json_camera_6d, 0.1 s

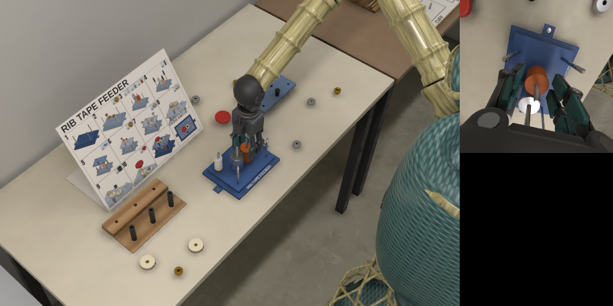R 51 -23 1809, -1 63 78, 76 51 -40, 50. Base. Camera 1486, 0 -63 -78
{"arm": {"position": [0.051, -0.023, 1.809], "rotation": [0.650, -0.588, 0.481, 0.760, 0.509, -0.404], "gripper": 0.050}, "base": [0.000, 0.000, 0.000]}

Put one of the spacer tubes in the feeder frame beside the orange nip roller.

{"arm": {"position": [0.050, -0.045, 1.779], "rotation": [0.651, -0.589, 0.479, 0.759, 0.509, -0.406], "gripper": 0.050}, "base": [0.000, 0.000, 0.000]}
